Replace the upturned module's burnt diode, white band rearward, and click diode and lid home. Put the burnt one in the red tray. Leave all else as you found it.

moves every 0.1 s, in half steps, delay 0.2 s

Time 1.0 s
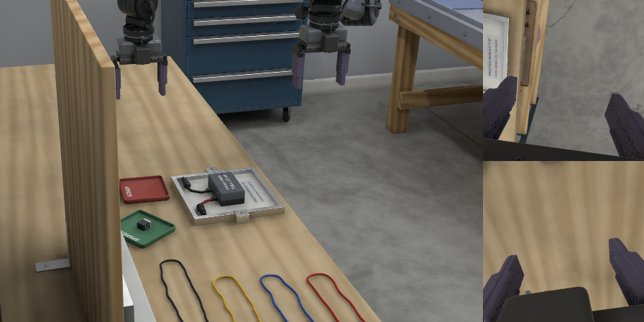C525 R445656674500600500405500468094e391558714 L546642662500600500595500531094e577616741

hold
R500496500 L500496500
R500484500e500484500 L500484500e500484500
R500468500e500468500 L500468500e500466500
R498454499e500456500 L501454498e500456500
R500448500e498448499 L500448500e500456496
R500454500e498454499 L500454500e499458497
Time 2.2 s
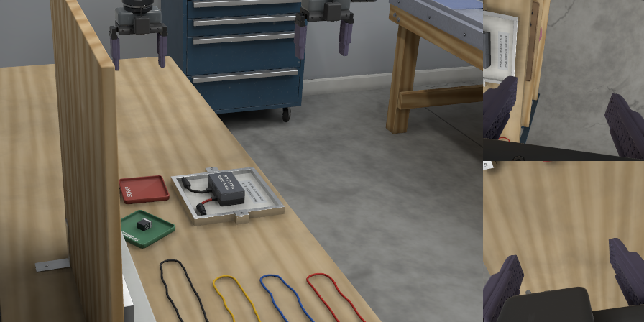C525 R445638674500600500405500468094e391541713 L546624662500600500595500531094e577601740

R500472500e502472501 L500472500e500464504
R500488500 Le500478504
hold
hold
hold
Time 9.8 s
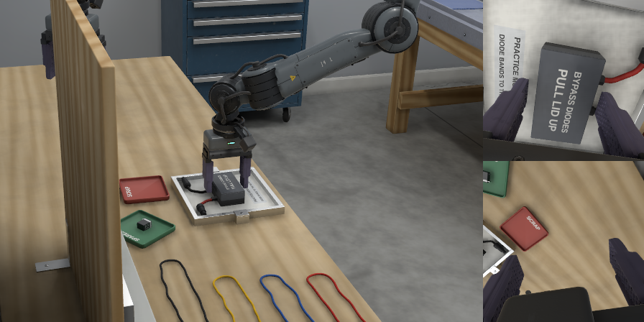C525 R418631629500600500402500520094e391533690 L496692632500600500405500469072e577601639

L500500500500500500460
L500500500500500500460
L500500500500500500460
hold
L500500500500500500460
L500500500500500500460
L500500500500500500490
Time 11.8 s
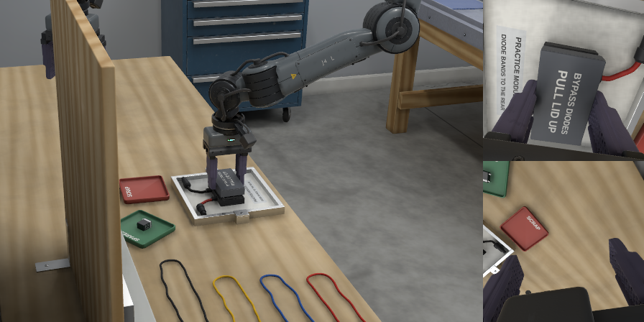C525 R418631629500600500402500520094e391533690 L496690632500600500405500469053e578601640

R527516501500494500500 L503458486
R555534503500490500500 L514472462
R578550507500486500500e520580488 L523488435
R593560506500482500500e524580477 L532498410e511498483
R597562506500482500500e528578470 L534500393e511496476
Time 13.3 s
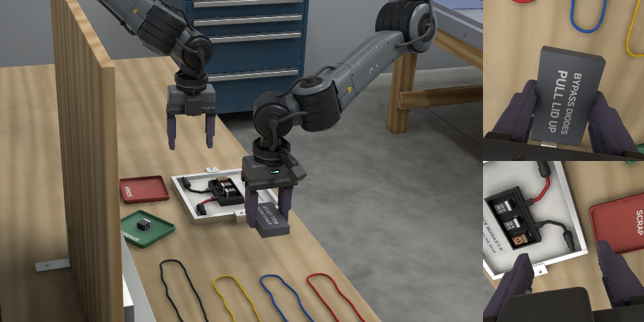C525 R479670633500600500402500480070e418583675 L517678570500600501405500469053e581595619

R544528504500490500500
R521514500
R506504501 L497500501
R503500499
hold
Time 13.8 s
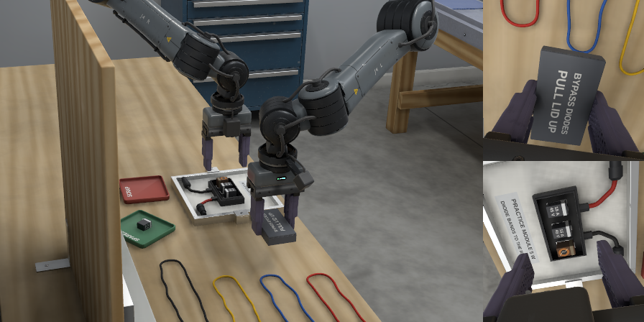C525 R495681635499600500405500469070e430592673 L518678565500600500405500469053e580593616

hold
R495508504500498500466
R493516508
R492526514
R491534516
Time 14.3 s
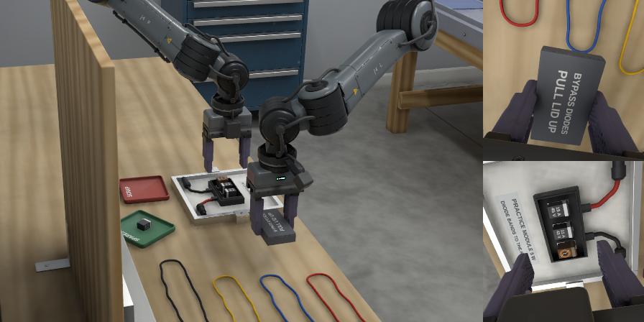C525 R495682635500600500405500468070e429591673 L518678565500600500405500469053e580593616

R494532510
R498524503
R502516501
R500514500
R500510500
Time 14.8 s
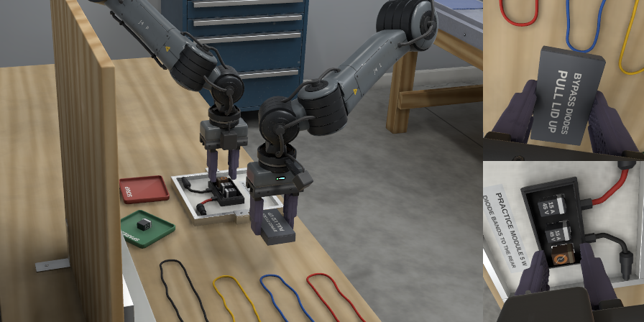C525 R494689638500600500405500468036e428591673 L518678565500600500405500469053e580593616

hold
hold
R500500500500498500464
hold
hold
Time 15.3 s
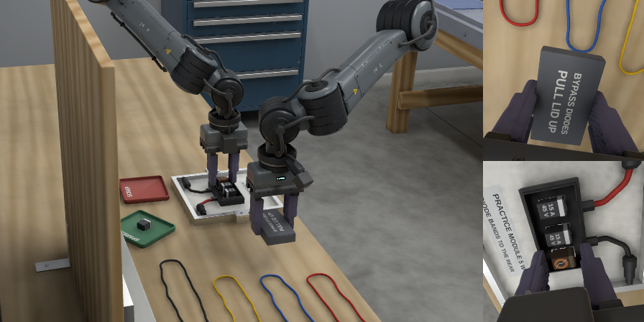C525 R494692638500600500405500468036e429591673 L518678565500600500405500469053e580593616

hold
hold
hold
hold
hold
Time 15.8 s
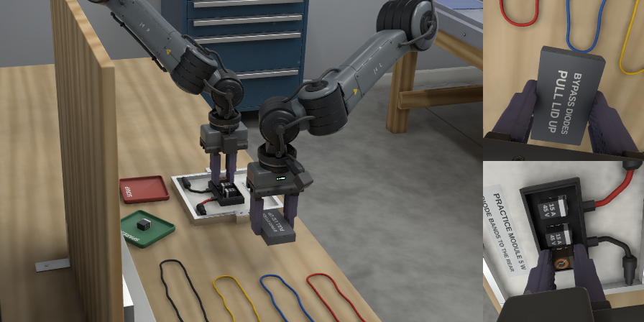C525 R494692638500600500405500468023e429591673 L518678565500600500405500469053e580593616

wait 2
R500498500
R500496500
R500488500
R500478500
R497468501
R497464501500502500500
R494468499500506500500
R486476497500512500500
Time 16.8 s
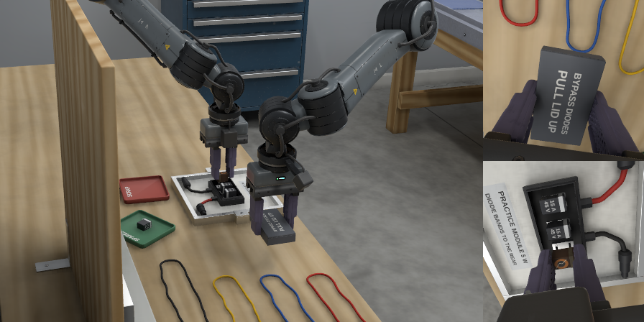C525 R494687638500600500405500468023e428590674 L518678565500600500405500469053e580593616

R462488495500530500500e480486516
R436500492500552500500e469478526
R412504490501568498500e463472537
R399504487501578498500
R394504485500582500500
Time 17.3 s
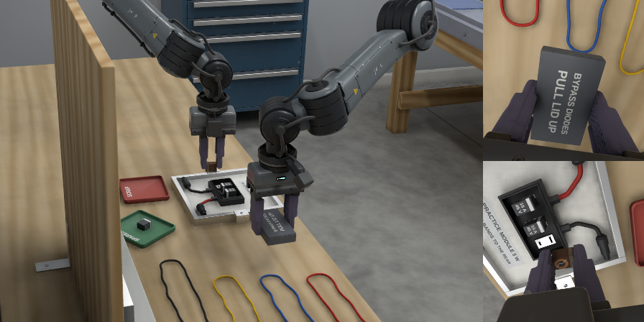C525 R485682637500600500400500491023e423587679 L518678565500600500405500469053e580593616

R398504487499580502500
R410504489499570502500
R428502490500558500500
R454502493500536500500
R479502497499518502500
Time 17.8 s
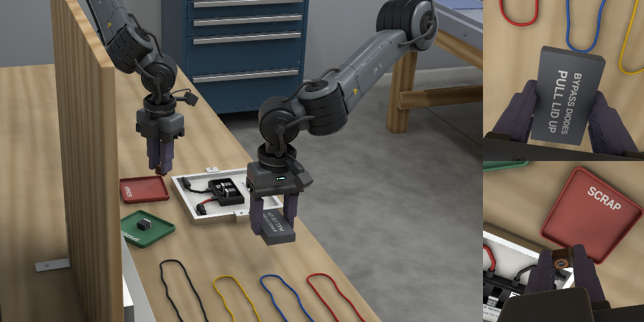C525 R460683634500600500417500556023e415580689 L518678565500600500405500469053e580593616

hold
R498500499
hold
hold
R502504501501500498500
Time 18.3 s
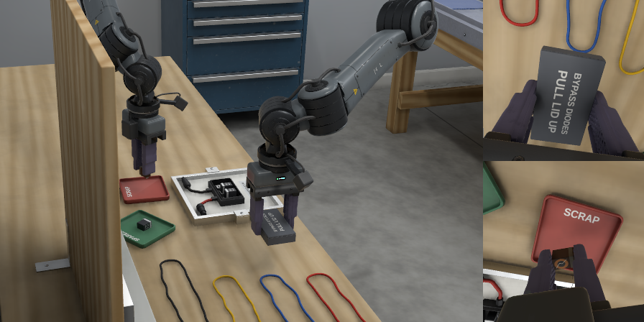C525 R451683632500600500434500575023e414579691 L518678565500600500405500469053e580593616

R500510500
R500522500e504504493
R502534501
R500536500
R502532501
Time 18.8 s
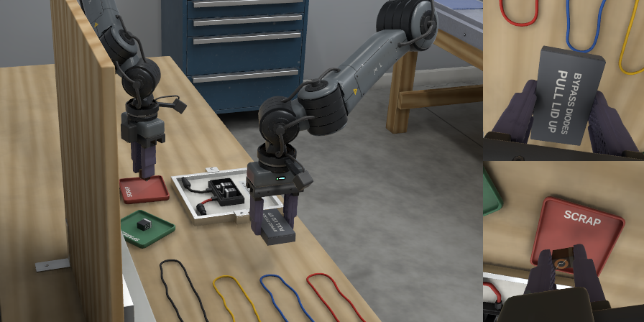C525 R451685632500600500434500575023e415579690 L518678565500600500405500469053e580593616

R500522500
R500512500500500500517
hold
hold
hold
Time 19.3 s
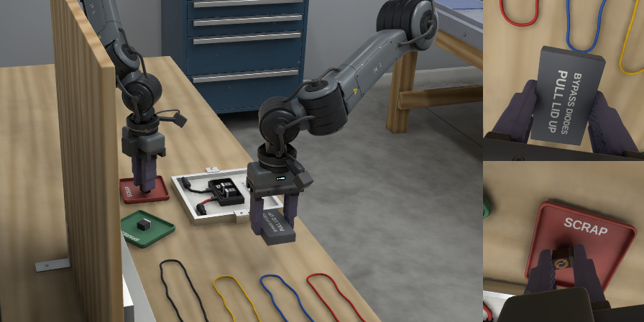C525 R451693632500600500434500575023e417582689 L518678565500600500405500469053e580593616

hold
hold
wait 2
R500492500
R500480500
R499468497499502502500
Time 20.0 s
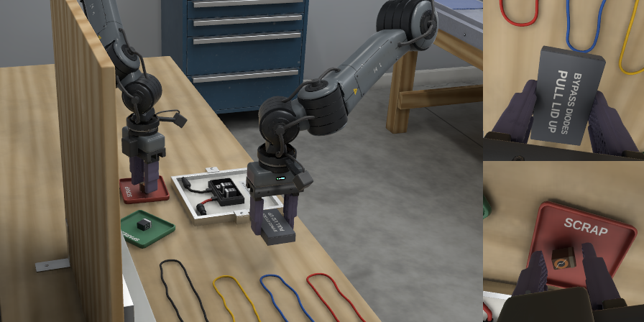C525 R451693633500600500434500575040e418582689 L518678565500600500405500469053e580593616

R501462494501506503500
R504472477507524508500
R505484457511544517500
R512492438514562528500
R512494424514576537500
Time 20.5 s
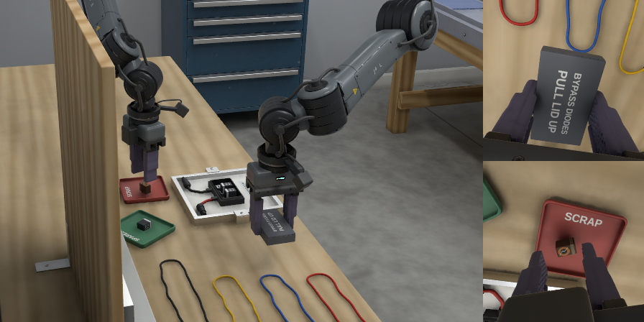C525 R451686630497600502440497580040e418582688 L518678565500600500405500469053e580593616

R514494421507576541500e642570414
R515496428503568540500e636550436
R514498437502568542500e602526445
R515498433500570550500e561502431
R514500430495564550500e535488417
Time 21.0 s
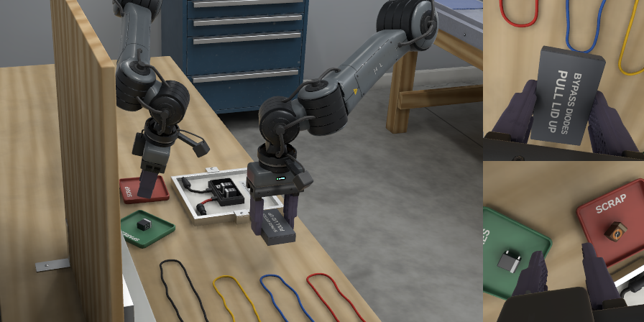C525 R454684613475595518499481598040e449600669 L518678565500600500405500469053e580593616

R512506442492552544500e527480414
R506510460493536533500e525480431
R501508478495518518500
R499506493
R500504500499500502500
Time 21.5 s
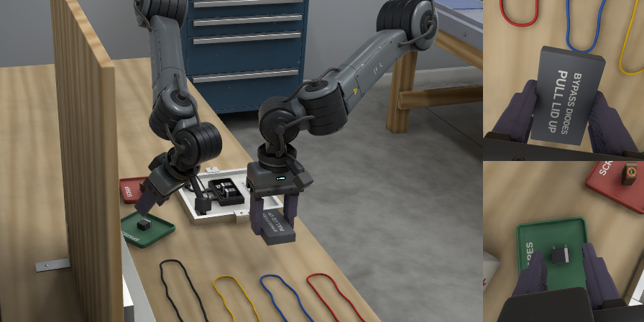C525 R457685596454581537558496581040e461597648 L518678565500600500405500469053e580593616

hold
hold
hold
R497506501
R496512503
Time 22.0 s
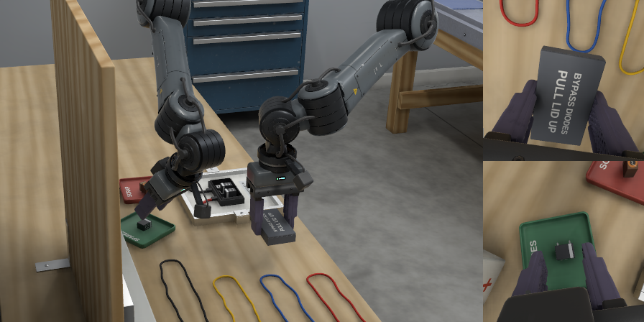C525 R457686594451579538562500579040e461596646 L518678565500600500405500469053e580593616

R495520504
R493528505e505500498
R493526505
R494522506
R496518503
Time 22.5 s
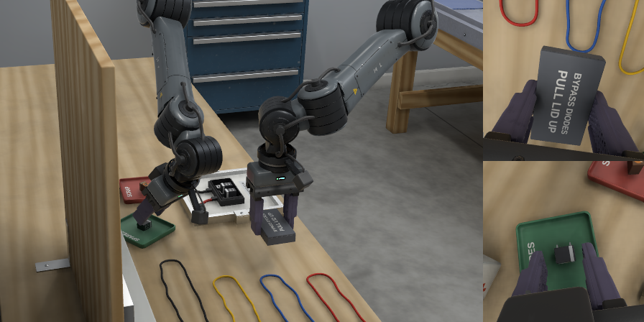C525 R456690595451579538562500579040e462596645 L518678565500600500405500469053e580593616

R497514501
R499508502
R500504500
R500502500500500500460
hold
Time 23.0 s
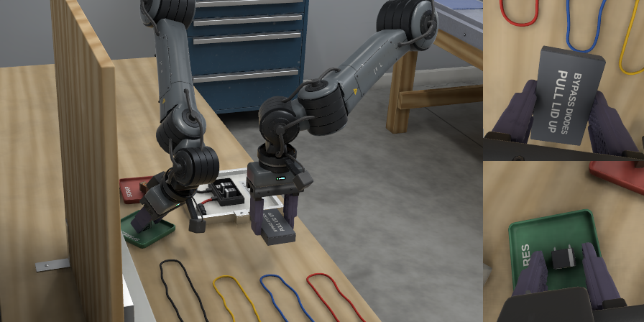C525 R455695596451579538562500579040e464595643 L518678565500600500405500469053e580593616

hold
hold
hold
hold
hold
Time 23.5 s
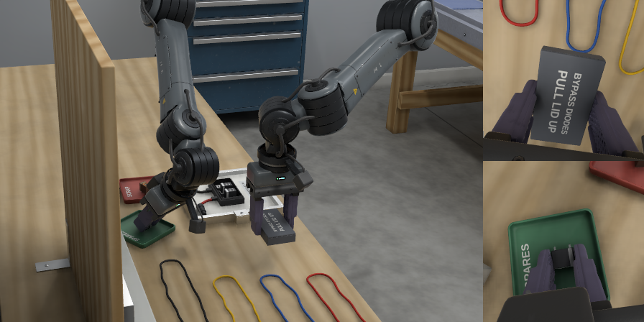C525 R455695596451579538562500579023e464595643 L518678565500600500405500469053e580593616

hold
R500492500e496508516
R500484500e491510525
R499474502499500497500e485510531
R497466501498498495500
R499474502498496483500
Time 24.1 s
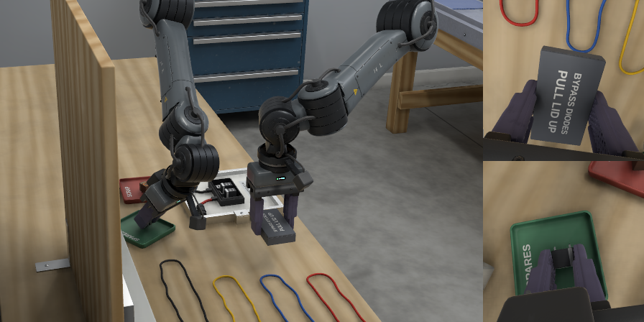C525 R455693596452579538562500579023e463597646 L518678565500600500405500469053e580593616

R500486500495496472500
R500494500492494461500
R497498501489490455500
R497500501488488452500
R498498499485490453500
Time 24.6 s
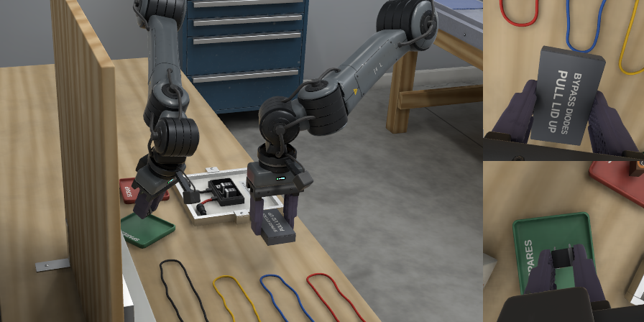C525 R455687596472591531556489582023e459600659 L518678565500600500405500469053e580593616

R498498499483490452500
R495500502482488454500
R496500503482490454500
R497500501481490455500
R497500501480490454500
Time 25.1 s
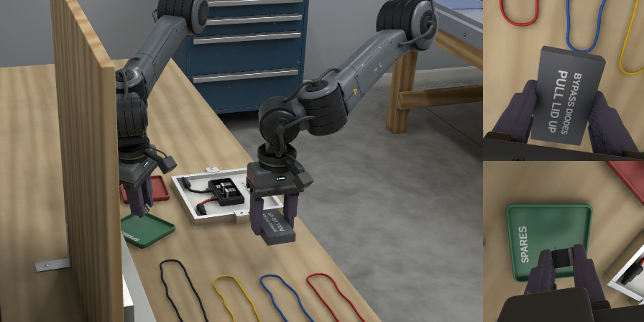C525 R454687596514598516539480590023e470603668 L518678565500600500405500469053e580593616

R495500502480490454500
R496500503479490456500
R499500502476490457500
R499500502476492457500
R497500501477494460500
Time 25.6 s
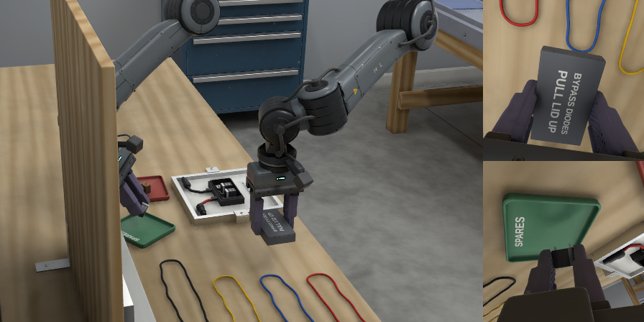C525 R454687597554584500522486597023e476600654 L518678565500600500405500469053e580593616

R496508500479496468500
R497514501486496476500
R499514502493498487500
R500510500497500496500
R502508501
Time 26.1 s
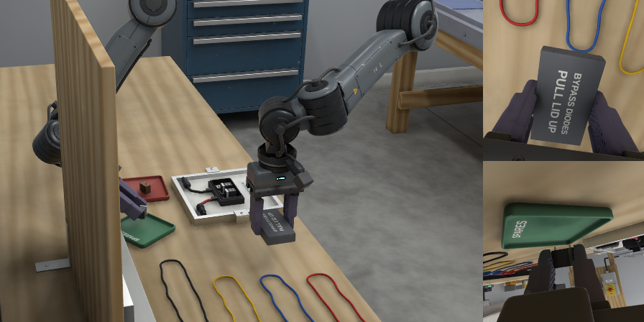C525 R453689597578562490514499599023e455596647 L518678565500600500405500469053e580593616

hold
R500500500500500500500
hold
hold
hold
R500502500
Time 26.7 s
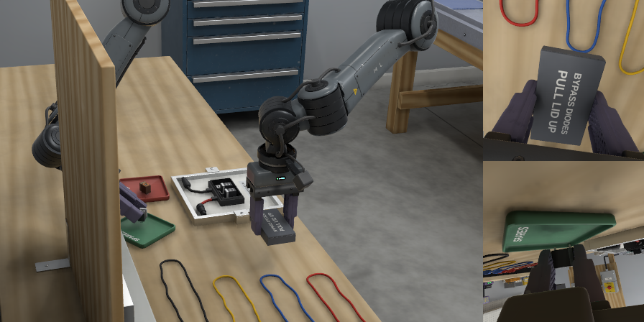C525 R454690596578562489514500599023e452595648 L518678565500600500405500469053e580593616

R500504500
R500508500
R500514500
R500514500
R500512500
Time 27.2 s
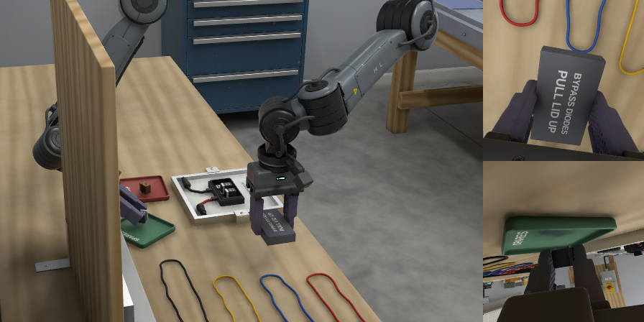C525 R454692597578561489514500599023e451594648 L518678565500600500405500469053e580593616

R500508500
R498506499500500500517
hold
hold
hold
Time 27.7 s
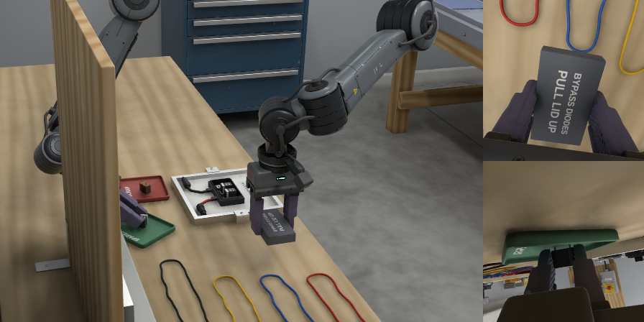C525 R454694597578561489514500599023e446592647 L518678565500600500405500469053e580593616

hold
R500500500
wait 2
R500500500501500503500
R500500500500500509500
R502502501502500522500
